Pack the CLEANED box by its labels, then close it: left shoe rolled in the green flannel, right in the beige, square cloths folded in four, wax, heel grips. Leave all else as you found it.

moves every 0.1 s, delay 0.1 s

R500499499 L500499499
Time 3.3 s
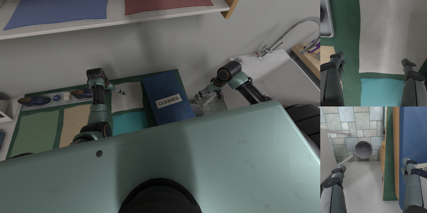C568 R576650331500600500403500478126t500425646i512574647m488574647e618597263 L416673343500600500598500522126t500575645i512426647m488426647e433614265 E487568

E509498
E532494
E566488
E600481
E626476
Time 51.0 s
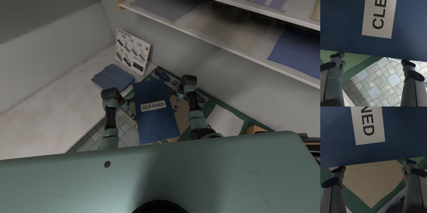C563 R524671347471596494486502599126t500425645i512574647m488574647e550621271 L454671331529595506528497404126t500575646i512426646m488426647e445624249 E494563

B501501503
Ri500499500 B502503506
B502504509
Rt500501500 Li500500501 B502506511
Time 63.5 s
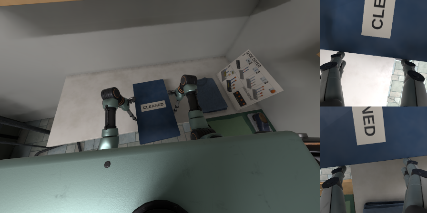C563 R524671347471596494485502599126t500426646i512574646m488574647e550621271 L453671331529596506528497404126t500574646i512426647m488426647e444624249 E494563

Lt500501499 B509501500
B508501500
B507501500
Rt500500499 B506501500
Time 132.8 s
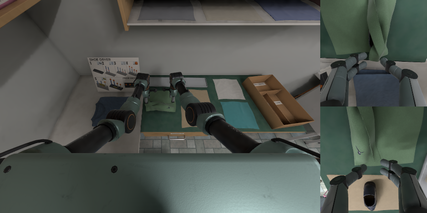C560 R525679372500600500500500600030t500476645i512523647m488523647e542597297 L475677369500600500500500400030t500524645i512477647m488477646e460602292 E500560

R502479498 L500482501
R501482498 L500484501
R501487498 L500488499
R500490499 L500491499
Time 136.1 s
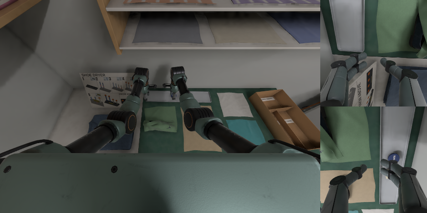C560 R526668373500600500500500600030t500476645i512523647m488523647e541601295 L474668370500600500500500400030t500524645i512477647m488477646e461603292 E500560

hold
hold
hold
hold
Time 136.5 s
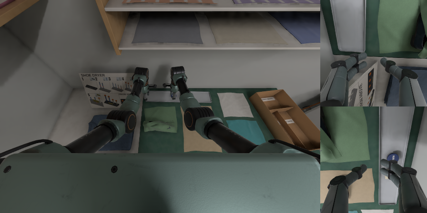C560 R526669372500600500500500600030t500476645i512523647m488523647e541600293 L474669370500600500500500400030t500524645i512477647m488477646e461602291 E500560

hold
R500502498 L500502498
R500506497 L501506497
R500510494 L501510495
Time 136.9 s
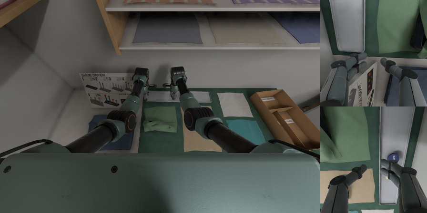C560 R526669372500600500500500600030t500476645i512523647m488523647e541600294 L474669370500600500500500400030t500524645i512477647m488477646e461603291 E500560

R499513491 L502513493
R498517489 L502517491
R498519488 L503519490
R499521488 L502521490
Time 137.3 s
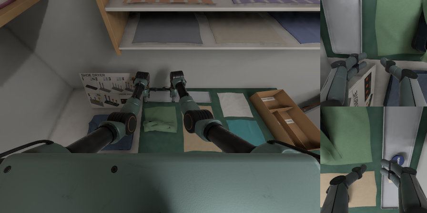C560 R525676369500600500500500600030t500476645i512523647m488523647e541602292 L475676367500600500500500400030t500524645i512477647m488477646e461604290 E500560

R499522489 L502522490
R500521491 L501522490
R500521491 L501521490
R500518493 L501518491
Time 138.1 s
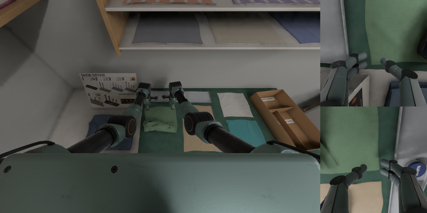C560 R525691363500600500500500600030t500476645i512523647m488523647e541604290 L476692361500600500500500400030t500524645i512477647m488477646e461606287 E500560

R500500498
hold
hold
R500500498 L500501498
R500505498e500504503 L500505498e499505502
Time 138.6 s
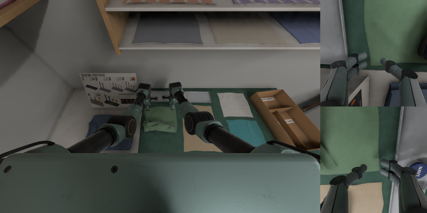C560 R525692363500600500500500600030t500476645i512523647m488523647e541604291 L476692361500600500500500400030t500524645i512477647m488477646e461606287 E500560

R501509499e500510503 L500509499e500511502
R501509499e500511502 L499509499e500511502
R500503499 L500503500
R500500498
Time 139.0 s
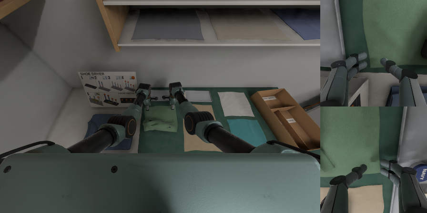C560 R525692363500600500500500600030t500476645i512523647m488523647e542604291 L476692361500600500500500400030t500524645i512477647m488477646e461606287 E500560

hold
hold
L500499498
hold
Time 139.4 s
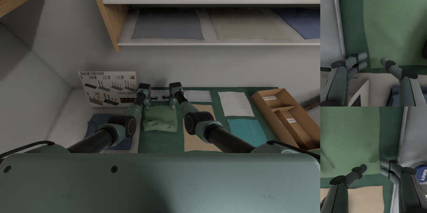C560 R525692363500600500500500600030t500476645i512523647m488523647e541604291 L476692361500600500500500400030t500524645i512477647m488477646e461606288 E500560

R500500499 L500500498
R500501499 L500501497
R500502498 L501503496
R500503498 L501504496
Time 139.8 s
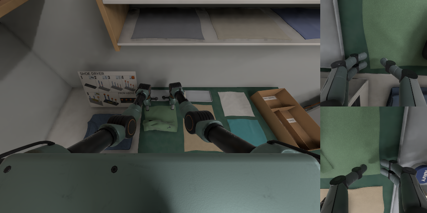C560 R525693363500600500500500600030t500476645i512523647m488523647e542603291 L476693361500600500500500400030t500524645i512477647m488477646e461606287 E500560

R500504498 L501504497
R500503499 L501503498
R500502499 L500502499
R500502498 L500502498
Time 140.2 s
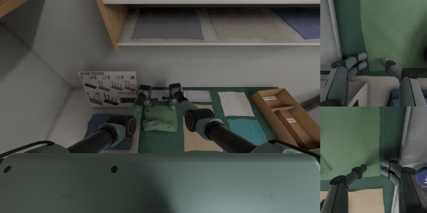C560 R525695363500600500500500600030t500476645i512523647m488523647e542601293 L477695360500600500500500400030t500524645i512477647m488477646e461606288 E500560

R500502498 L500502498
R500501498 L500502498
R500500498
L499501498
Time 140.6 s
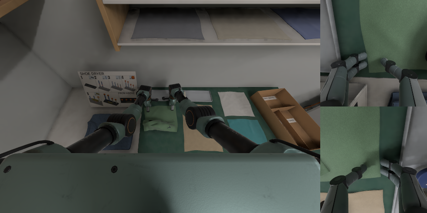C560 R525696364500600500500500600030t500476645i512523647m488523647e542600295 L477696360500600500500500400030t500524645i512477647m488477646e461605289 E500560

hold
hold
Rt500501500i500498500m500499500 Lt500499501i500502500m500501501
R500499497t500505500i500495500m500495500 L499501497t500496500i500505500m500504500
R501499496 L499501496m500505500
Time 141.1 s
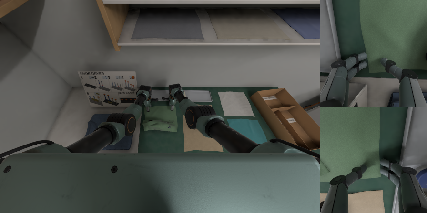C560 R525696364500600500500500600029t500476645i512523647m488522646e542599296 L477696360500600500500500400030t500524645i512477647m488477647e460605289 E500560

Rt500505500i500495500m500495500 L499501496t500495500i500505500m500506500
R500499496t500505500i500495500m500495500 L499501496t500495500i500505500m500506500
Rt500505500i500494500m500495500 Lt500495500i500505500m500505500
R500499496t500505500i500494500m500495500 L499501497t500495500i500506500m500506500
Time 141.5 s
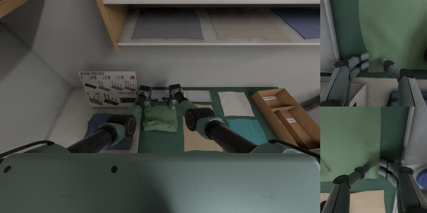C560 R525696363500600500500500600017t500483645i512518647m488516647e542601294 L477696360500600500500500400020t500521646i512483647m488483647e460606289 E500560

Rt500505500i500494500m500495500 L499501497t500497500i500506500m500506500
R500499497t500505500i500494500m500495500 L499501497501500500500t500500499i500506500m500506500
R500500497t500505500i500494500m500495500 L499501497t500501500i500506500m500506500
R500500497t500505500i500494500m500495500 L499501497i500506500m500506500
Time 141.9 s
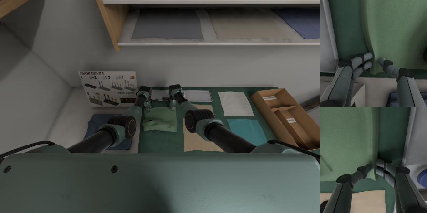C560 R525696362500600500500500600007t500488646i512512647m488511647e542602293 L477696359500600500500500400012t500519645i512489647m488490647e461607287 E500560

R500500496t500506500i500493500m500494500 L500501496i500506499m500506499
Rt500506499i500493499m500494499 Li500507499m500506499
Rt500507499i500493499m500494499 Li500506499m500506499
Rt500507499i500493499m500494500 Li500505500m500505500
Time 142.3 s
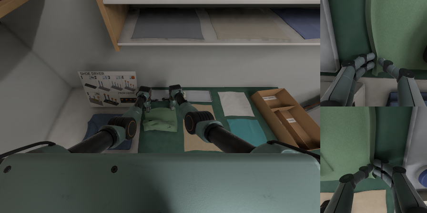C560 R525696362500600500500500600000t500491646i512507648m488506647e542603291 L477696359500600501500501400005t500518645i512495647m488496646e461607286 E500560

Rt500506498i500495498m500496499 Lt500491497i500506497m500505497
Rt500517491i500486493m500488494 Lt500482492i500512493m500512493
Rt500526485i500479489m500481490 Lt500474488i500517490m500517490
Rt500528483i500477488m500479488 Lm500516491
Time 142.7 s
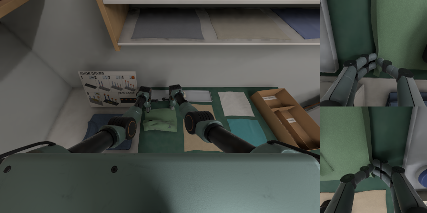C560 R525696362500600500500500600000t500493646i512505647m488504647e542603292 L477696359500600500500500400000t500515644i512499645m488500645e461607286 E500560

Lt500477489
hold
hold
R501499498500500501500 L499498498500500499500
R501497498500500502500 L499497498500500497500
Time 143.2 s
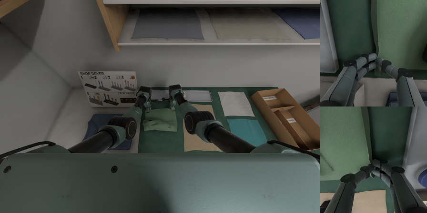C560 R525696362500600500500500600000t500494646i512504647m488504647e542603292 L477696358500600500500500400000t500515644i512499646m488500645e461607286 E500560

R501494498500500504500 L499494498500500495500
R501491498500500506500 L499491498500500493500
R502489496500500508500 L498489497501500491500
R502487495500500509500 L498487496501500490500
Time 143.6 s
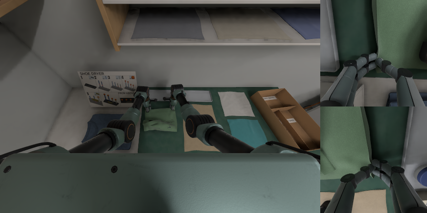C560 R525694361493600500500500600000t500494646i512504647m488504647e543606288 L477694358508600500500500400000t500514644i512499645m488500645e459610283 E500560

R502485493500500510500 L499486494500500489500
R501484492500499511500 L499486494500500489500
R501485489500499511500 L499486492500500489500
R501484488500500510500 L499485489500500490500
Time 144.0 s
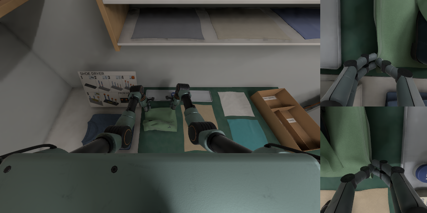C560 R525688358479598500499500600000t500494646i512504647m488504647e546612282 L477689356523597501501501400000t500514644i512499645m488500645e456614278 E500560

R501484486501500509500 L499485488500500491500
R501485485501500508500 L499485486500500492500
R501486483500500507500 L499486486500500493500
R500487483500500506500 L499487485501500494500
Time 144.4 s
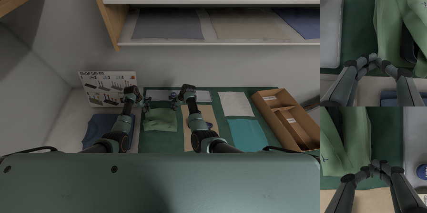C560 R525682353467594501499499600000t500494646i512504647m488504647e549617274 L476683351535594501501501400000t500514644i512500645m488500645e452618272 E500560

R500488482501500505500 L499488485501500495500
R500488481501500504500 L499489484501500495500
R501488481501500504500 L499489484501500495500
R500490481501500504500 L499490484501500495500
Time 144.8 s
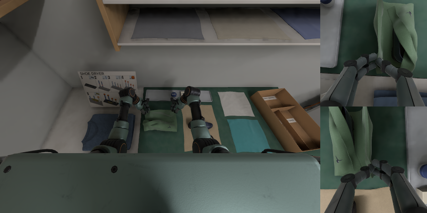C560 R525677346461592502500498600000t500494646i512504647m488504647e551621266 L476678345542591503501502400000t500514644i512500645m488500645e450621265 E500560

R501492480502500504500 L500491483501500496500
R501494479502500504500 L500493483502501497500
R501496479502499503500 L501495482502501497500
R500498478502499502500 L500497481503500498500
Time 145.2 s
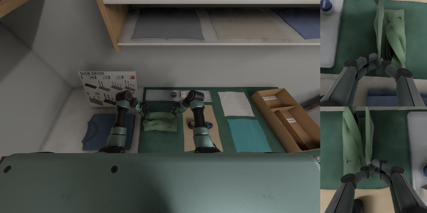C560 R525674338456590504500495600000t500494646i512504647m488504647e552624257 L476675339546589505501505400000t500514644i512500645m488500645e449624258 E500560

R500499478503500502500 L500498481503500498500
R500500478503500502500 L500499481503500498500
R501502478502500502500 L500500481502500498500
R500504479502500502500 L500501482502500498500
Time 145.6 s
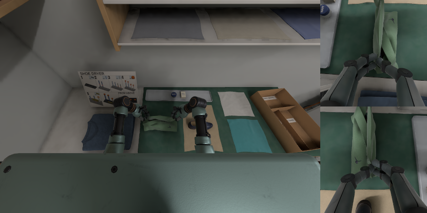C560 R525674330454588508499491600000t500494646i512504647m488504647e552626247 L477674332549587508501509400000t500514644i512500645m488500645e448625248 E500560

R500506479502500502500 L500502484503500499500
R500507479503500502500 L500503485503500499500
R500507480 L501504486502500499500
R500508481502499501500 L501505486502501498500
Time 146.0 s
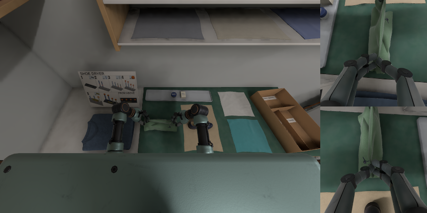C560 R525677322451587511500488599000t500494646i512504647m488504647e553626237 L477676326550586511501512401000t500514644i512500645m488500645e448626240 E500560

R500508483502499501500 L501505487
R500508485502500501500 L500504489502500499500
R500505488501500501500 L500502491
R500503491501500501500 L500501493
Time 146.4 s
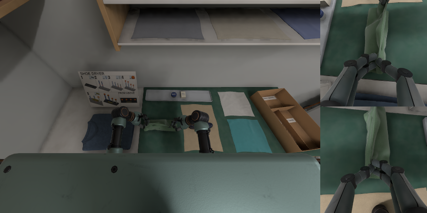C560 R525680315450586512499485599000t500494646i512504647m488504647e554626230 L477678321552585513501515401000t500514644i512500645m488500645e448626235 E500560

hold
L500500499
hold
hold
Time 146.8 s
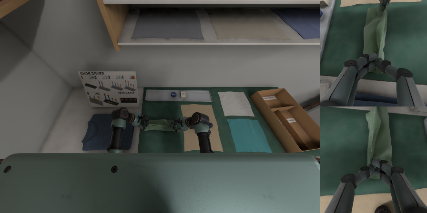C560 R525681314450585513499485599000t500494646i512504647m488504647e554625227 L477678320552584513501515401000t500514644i512500645m488500645e448626233 E500560

hold
hold
R500500497 L500500497501500500500
R500501496501500500500 L500500495502500500500
R500503494503500500500 L500500493502500500500
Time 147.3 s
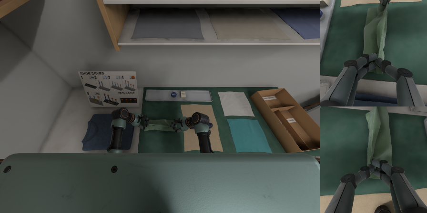C560 R525681314450585513499485599000t500494646i512504647m488504647e554625227 L477678320552584514501515401000t500514644i512500645m488500645e448626233 E500560

R500504492504500500500 L500501491503500500500
R500505490504500500500 L500502489504500500500
R500505490504500500500 L500503488505500500500
R499506491505500500500 L501503489505500500500
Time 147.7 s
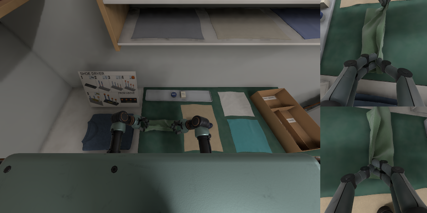C560 R525683311450585517499481598000t500494646i512504647m488504647e554624223 L477679317552584517501519402000t500514644i512500645m488500645e448625227 E500560

R499507492505500500500 L501504490505500500500
R499508492505500500500 L500504492505500500500
R500507493505500500500 L500504493504500499500
R500505495 L500503494503500500500
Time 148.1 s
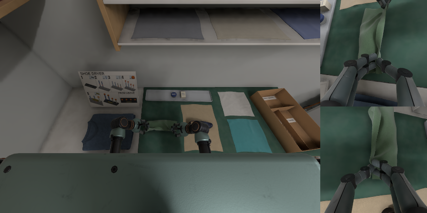C560 R525686308450584522499474597000t500494646i512504647m488504647e553623217 L477681314552582523501526404000t500514644i512500645m488500645e449624221 E500560

R500503497502500500500 L500503495502500500500
R500501498
R500500499
hold
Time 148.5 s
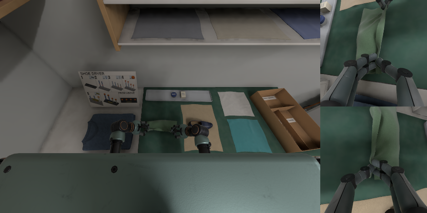C560 R525688307450583525499471596000t500494646i512504647m488504647e553622215 L477682312552582525501529404000t500514644i512500645m488500645e449624219 E500560

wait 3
R500500500
L501500500
hold
hold
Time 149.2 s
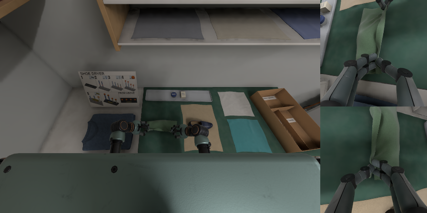C560 R525688307450583525499471596000t500494646i512504647m488504647e553623215 L477682312552582525501529404000t500514644i512500645m488500645e449624219 E500560

L500499499
hold
R500500499501500500500 L500500499501500500500
L500501498
R500501498501500500500 L500502497501500500500
R500502497502500500500 L500502496502500500500
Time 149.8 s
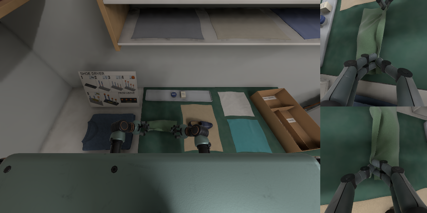C560 R525688307450583526499470595000t500494646i512504647m488504647e553622215 L478682312552581526501530405000t500514644i512500645m488500645e449623218 E500560

R500503497 L501503496
R500504497502500500500 L501504495502500500500
R500504497503500500500 L501505495502500500500
R501503497 L501504495502501500500
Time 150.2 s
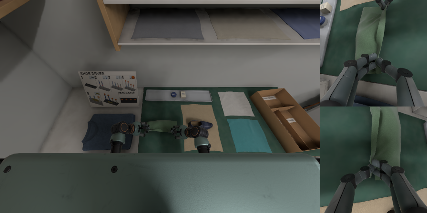C560 R525689307450582527499468595000t500494646i512504647m488504647e553622214 L478683311552581528501532405000t500514644i512500645m488500645e449623216 E500560

R501502498502500501500 L501503496502501500500
R500501498 L501503497502500500500
R500501499501500500500 L501503498
hold
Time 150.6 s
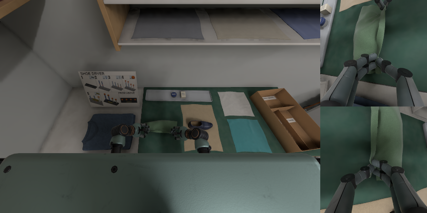C560 R525691306449581530499465594000t500494646i512504647m488504647e554622213 L478685310552580530501535406000t500514644i512500645m488500645e449622214 E500560

hold
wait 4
Rt500523486i500482490m500483490 Lt500481490i500513492m500513492
Rt500508494i500496496m500496496 Lt500491496i500500498m500500498
Rt500491499i500511499m500512499 Lt500504500i500485501m500485501
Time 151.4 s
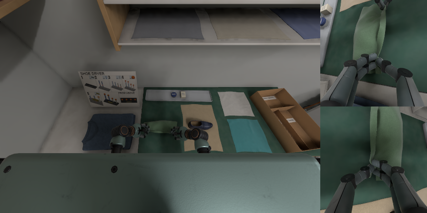C560 R525691306449581530499465594000t500494646i512504647m488504647e554622212 L478685310552580531501536407000t500514644i512499645m488500645e449622214 E500560

Rt500484500i500516500m500517500 Lt500509501i500481501m500480502
Rt500482501i500518500m500518501 Lt500511502i500481501m500479502
Rt500490501i500511501m500510501 Lt500507502i500489501m500488501
Ri500504500m500503500 Lt500502501i500496501m500496501
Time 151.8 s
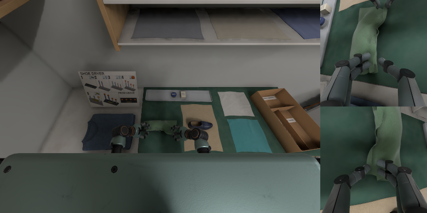C560 R525691306449581530499465594020t500481645i512517646m488518646e554622212 L478685310552580531501535406020t500520645i512483646m488483646e449622214 E500560

hold
Rt500501500i500499500
Lm500499500
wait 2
R502497498 L498497498499500500500
R504494497498500499500 L496494497498500501500
